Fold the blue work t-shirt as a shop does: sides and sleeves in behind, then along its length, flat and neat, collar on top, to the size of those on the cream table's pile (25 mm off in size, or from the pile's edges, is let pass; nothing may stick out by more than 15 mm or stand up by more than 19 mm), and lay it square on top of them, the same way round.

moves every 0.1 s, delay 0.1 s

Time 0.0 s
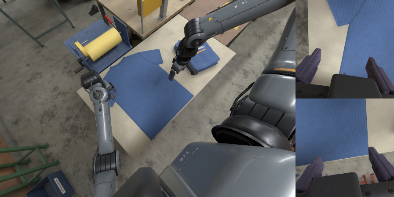C572 R546656341500600500572500570094e598534332 L441667308500600500572500570094e462631223 E456572

hold
B501501498
B503502493
B506503487
B509505480
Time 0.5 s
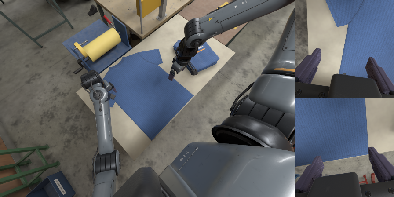C572 R546656341500600500572500570094e598534332 L441667308500600500572500570094e462631223 E456572

B511508473
B514509467
B517511461
B520512455
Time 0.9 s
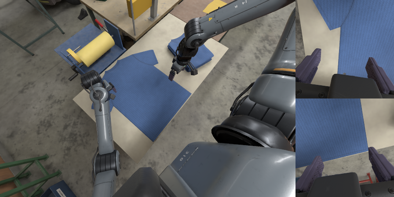C572 R546656341500600500572500570094e597534333 L441667308500600500572500570094e462631222 E456572

B522513450
B525514445
B527516440
B529517435
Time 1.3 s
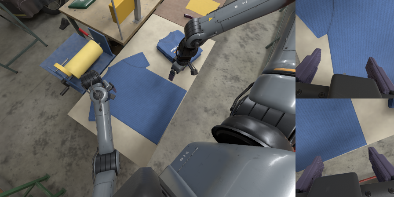C572 R546656341500600500572500570094e597534333 L441667308500600500572500570094e463631221 E456572

B530518431
B532518428
B534519425
B535520422
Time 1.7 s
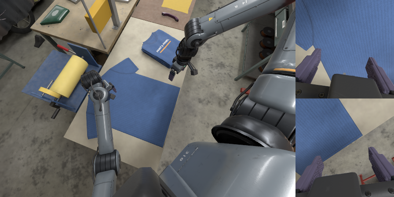C572 R546656341500600500572500570094e597534333 L441667308500600500572500570094e463631221 E456572

B535520420
B536520419
B537520418
B537521418
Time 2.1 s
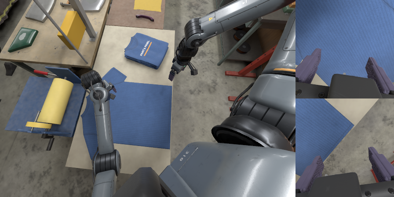C572 R546656341500600500572500570094e596534333 L441667308500600500572500570094e463631221 E456572

B537521418
B537521418
B536520419
B535519422
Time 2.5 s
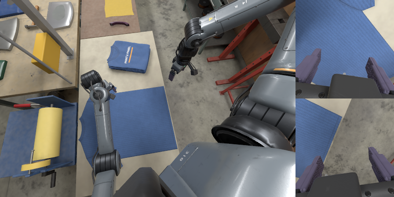C572 R546656341500600500572500570094e597534333 L441667308500600500572500570094e463631221 E456572

B534519424
B533519426
B531518430
B529517434
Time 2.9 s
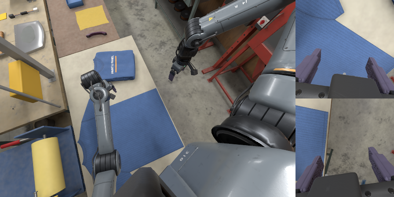C572 R546656341500600500572500570094e597534333 L441667308500600500572500570094e463631221 E456572

B527516438
B525515442
B523514447
B521513453
